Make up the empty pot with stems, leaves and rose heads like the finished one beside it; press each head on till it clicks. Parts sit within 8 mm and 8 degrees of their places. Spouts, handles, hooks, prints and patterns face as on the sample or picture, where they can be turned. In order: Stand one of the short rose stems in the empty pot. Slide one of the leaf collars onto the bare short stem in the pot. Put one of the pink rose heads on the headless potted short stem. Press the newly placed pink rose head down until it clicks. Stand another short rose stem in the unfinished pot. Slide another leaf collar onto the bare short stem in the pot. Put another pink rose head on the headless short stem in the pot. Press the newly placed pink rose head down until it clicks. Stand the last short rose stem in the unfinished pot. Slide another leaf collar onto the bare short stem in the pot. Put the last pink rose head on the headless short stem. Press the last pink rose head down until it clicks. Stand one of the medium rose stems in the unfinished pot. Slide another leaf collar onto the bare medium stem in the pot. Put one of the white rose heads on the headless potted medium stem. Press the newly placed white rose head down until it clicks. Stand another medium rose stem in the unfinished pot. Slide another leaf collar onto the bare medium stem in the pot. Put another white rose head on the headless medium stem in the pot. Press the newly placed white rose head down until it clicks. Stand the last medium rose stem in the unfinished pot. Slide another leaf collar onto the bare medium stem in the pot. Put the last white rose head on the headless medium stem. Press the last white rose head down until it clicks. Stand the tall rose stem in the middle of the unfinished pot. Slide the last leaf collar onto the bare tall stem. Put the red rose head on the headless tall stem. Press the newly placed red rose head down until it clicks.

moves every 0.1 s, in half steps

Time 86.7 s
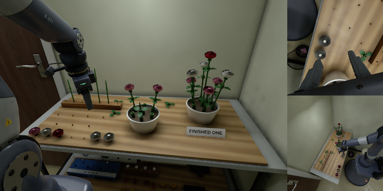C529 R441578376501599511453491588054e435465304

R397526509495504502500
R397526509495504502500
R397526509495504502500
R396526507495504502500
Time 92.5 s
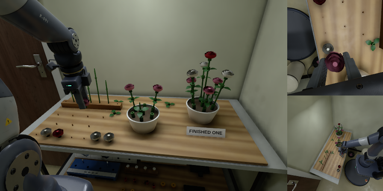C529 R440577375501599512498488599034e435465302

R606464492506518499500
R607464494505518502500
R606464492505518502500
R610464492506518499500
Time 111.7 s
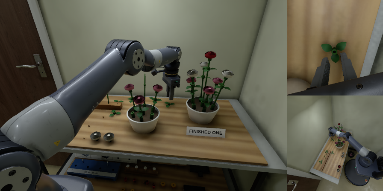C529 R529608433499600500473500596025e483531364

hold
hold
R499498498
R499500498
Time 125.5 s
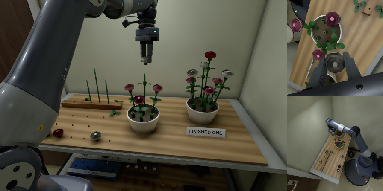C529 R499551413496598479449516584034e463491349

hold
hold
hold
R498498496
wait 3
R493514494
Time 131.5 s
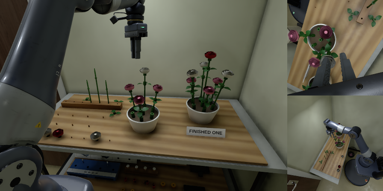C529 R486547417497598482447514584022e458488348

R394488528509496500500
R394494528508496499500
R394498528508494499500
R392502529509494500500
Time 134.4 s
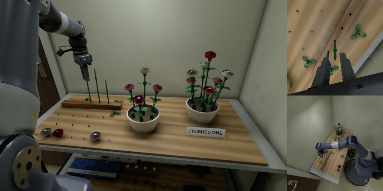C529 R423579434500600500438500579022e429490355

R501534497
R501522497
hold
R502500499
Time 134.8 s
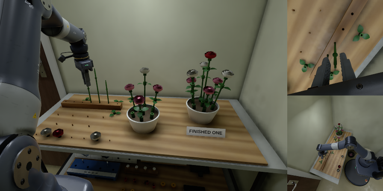C529 R423584434500600500438500579022e429491356

R502498499500500500478
hold
hold
hold
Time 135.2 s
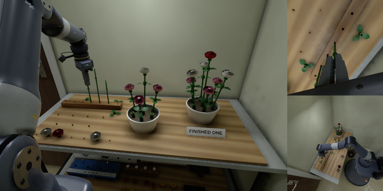C529 R423584434500600500438500579005e429492356

hold
hold
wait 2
R501476497
R501452497
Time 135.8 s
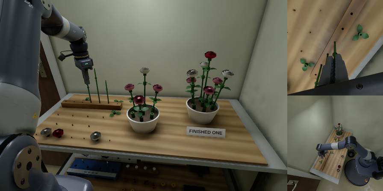C529 R423583434500600500438500579005e429491356

R502422495
R506404493
R525400482501500502500
R545410469
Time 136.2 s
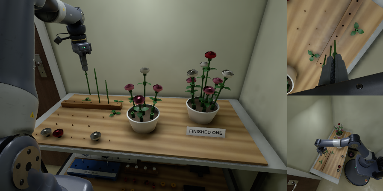C529 R426562432499600500438499579005e431486350

R564424456503500501500
R576436450503500503500
R585448445503500503500
R587456444503500503500
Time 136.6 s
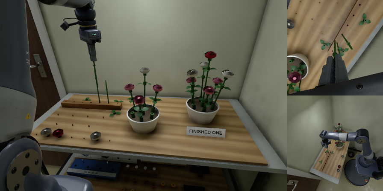C529 R443549421497600503439496579005e437477337

R587460444503500503500
R589464440502500504500
R589468440502500504500
R590468442503500503500
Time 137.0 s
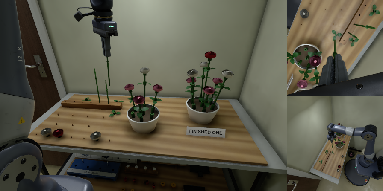C529 R462541409494600506439492579005e443471325

R590468442
R590468442503500501500
R590468442503500503500
R590470442503500503500
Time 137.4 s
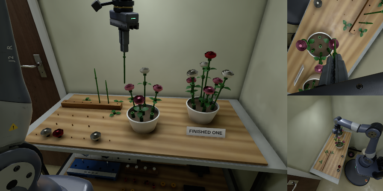C529 R482534396492599508439488578005e447469317

R590474442
R590482442503500501500
R590498442503500503500
R589518445502500504500
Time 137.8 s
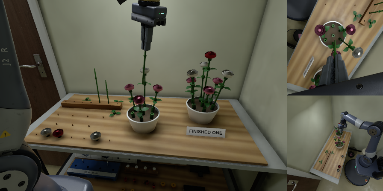C529 R502532384490599511439485578005e452468313

R573548457502500504500
R552574470
R527586486503500501500
R509584496
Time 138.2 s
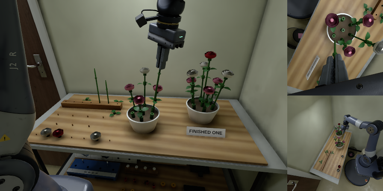C529 R511548378487598512439483578005e458470314

R499564503
R495540504
R496516502
hold
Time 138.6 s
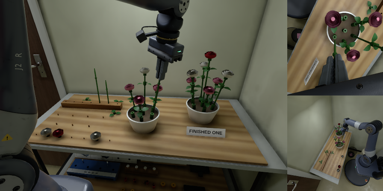C529 R511556379488599512439483578005e460471315

hold
hold
hold
R498500501
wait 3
R492514497
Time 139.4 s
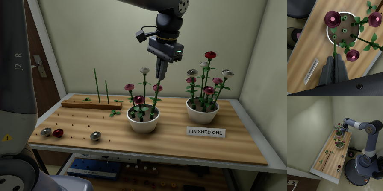C529 R511556379488599512439483578005e460471315

R488530497
R488534499
R494528501
R496520502
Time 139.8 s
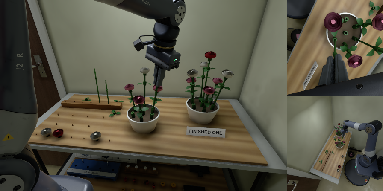C529 R509562379488599512439483578005e460471316

R498514501
R498508501
hold
hold
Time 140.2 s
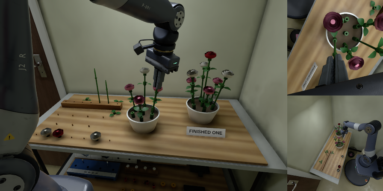C529 R508564379488599512439483578005e460472317

R499498498
R499500498
R498512501500502500500
R497524503
R497524503
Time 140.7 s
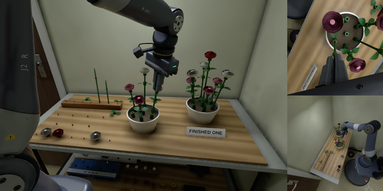C529 R508568379488599512440483578005e461472318

R498518501
hold
R499504498500500500517
hold
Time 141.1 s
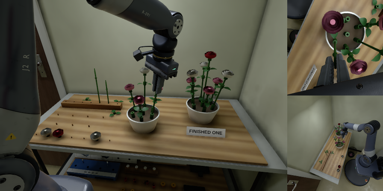C529 R508570379488598512440483578013e461472318

hold
R500498500
hold
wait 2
R501480497
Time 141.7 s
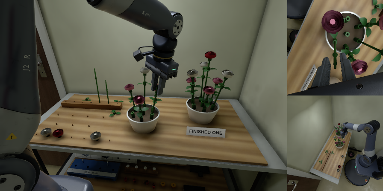C529 R508570380488599512440483578022e462473318

R504458494
R504440494
R497434499500498500500
R472444517500496500500
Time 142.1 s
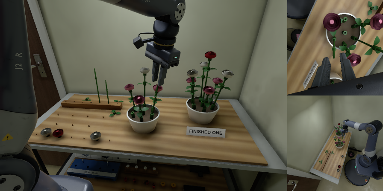C529 R508558379488599512440483578022e459471315

R445460538500494500503
R425472553499488498500
R417484559500482496500
R412490563500480496500
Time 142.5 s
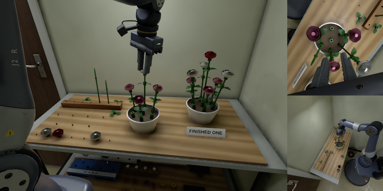C529 R496552388488599511434484574025e453470317

R412494563500478496500
R414498563500478496500
R414502563500478496500
R413502565500478496500
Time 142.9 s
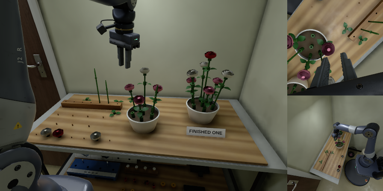C529 R477551402491599509423487562025e448471323

R412500563501478497500
R416500562501478497500
R414500563500476496500
R414500563498476496500
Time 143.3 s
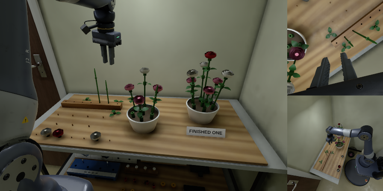C529 R456552418493600507412491546025e443474332

R414500563499478498500
R414502563501478497500
R414506563500478496500
R416516562498478496500
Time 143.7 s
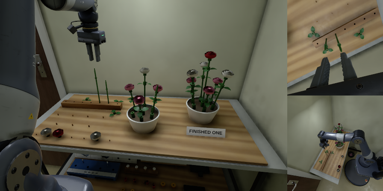C529 R437552432495600505405494531025e437482345

R417528559499478498500
R423544554499478498500
R433558550501478497500
R443574543501478497500
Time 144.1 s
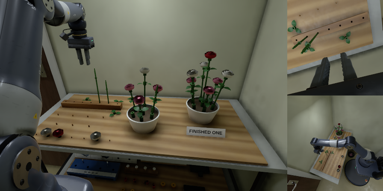C529 R420562445497600503401496514025e429494358

R452586535499476498500
R464596527498476496500
R472600521498478496500
R480602513499480498500
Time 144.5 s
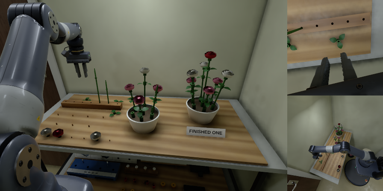C529 R412583451499600501400499497025e424507368

R487602510499482498500
R494596505499486498500
R497586503500492500500
R498560501
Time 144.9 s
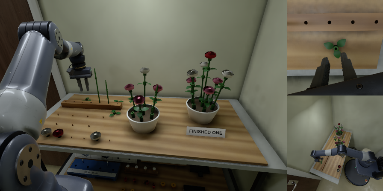C529 R409602453500600500401500487025e422518373

R500536500
R501514497
R502502499
hold
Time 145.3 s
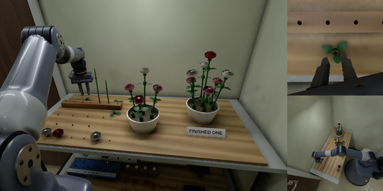C529 R409609453500600500401500486025e421520374

hold
hold
hold
R503498497
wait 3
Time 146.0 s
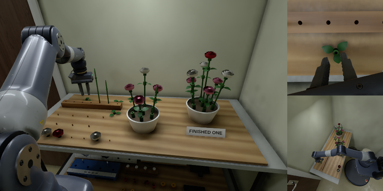C529 R409609453500600500401500486025e422520374

R500508496
R497520493
R498526495
R498524496
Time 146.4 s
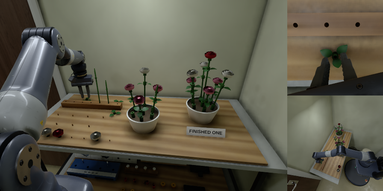C529 R409613452500600500401500486025e421521374

R501518497
R501512497
hold
R502500499
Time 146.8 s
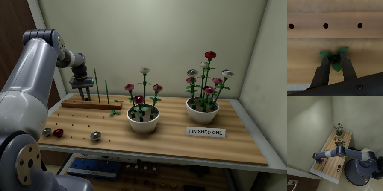C529 R409616452500600500401500486025e421522375

R502498499500500500484
hold
hold
hold
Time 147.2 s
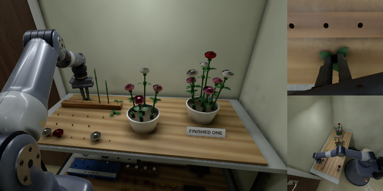C529 R409616452500600500401500486013e421523375

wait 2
R501478497
R501456497
R503426497
R504408494501500502500
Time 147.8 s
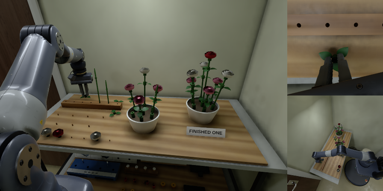C529 R409610452500600500401500486013e421518373

R507394492502502504500
R513394490502504504500
R518392486503504501500
R520396482503504501500
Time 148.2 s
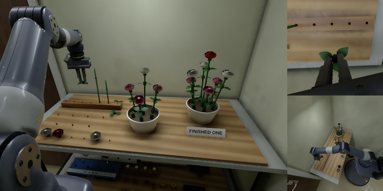C529 R411584451498600502401498489013e424506367

R527398477502504504500
R534400474502504504500
R543408468502504504500
R552414459502504504500
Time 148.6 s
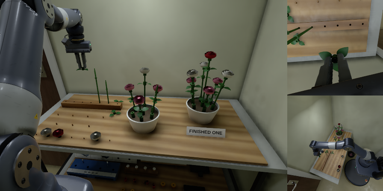C529 R417566446496600504400496491013e428494359

R562426453502504504500
R570440447502504504500
R577458442502504504500
R582472439502504504500
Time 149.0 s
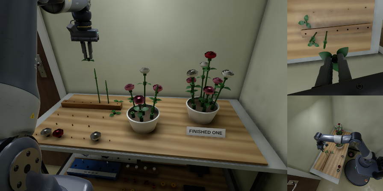C529 R433550434493600506400493495013e435483346

R586484437501504502500
R585494436501504502500
R585496436503504503500
R585496436503504503500
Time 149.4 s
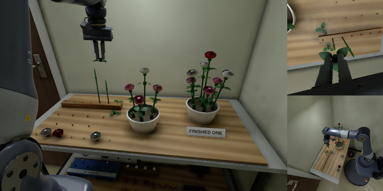C529 R449548423491599507400491497013e442475333

R585496436502504504500
R586498437501504502500
R586496437501504502500
R585496436502504504500
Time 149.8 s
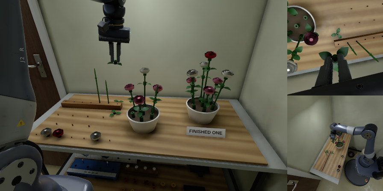C529 R470547407488599510401488500013e447471324

R585498436502504504500
R584498438501504502500
R586498437501504502500
R585498436501504502500
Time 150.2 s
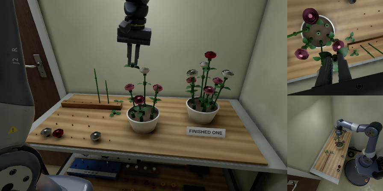C529 R486547395486598511401486503013e451469317

R583502436501504502500
R582506439501504502500
R573510448501502502500
R560514458
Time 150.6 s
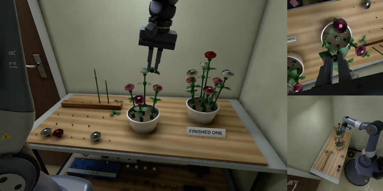C529 R504548382484598513402483505013e457470314

R536520473
R513522490
R501514497
hold
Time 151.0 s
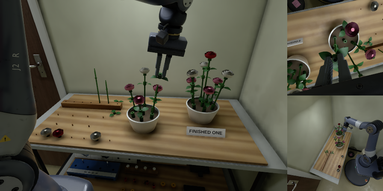C529 R511552377484598513402483505013e460471314

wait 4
R498500501
hold
hold
hold
R497514503497500499500
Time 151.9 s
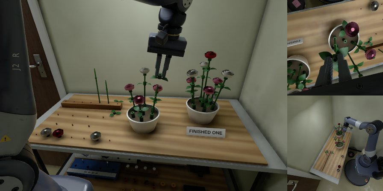C529 R511553377484598512401484505013e460471314

R494528507495500498500
R493534508
R494530505497500499500
R496522502
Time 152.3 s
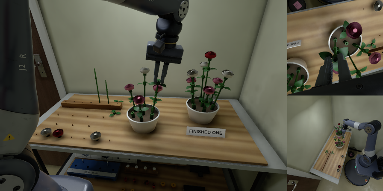C529 R509559378485598510401485506013e461472317

R498514501
hold
hold
hold
R496516502
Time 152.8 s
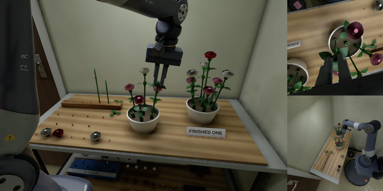C529 R509561379485598509401485506013e461472317

R495534502
R493544503
R493542503
R495532504
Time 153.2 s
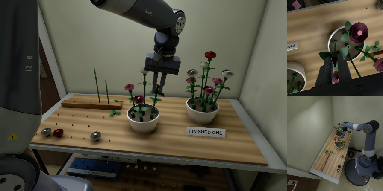C529 R508569379485598509401485506013e463473320

R496520502
hold
R497504499500502500512
hold
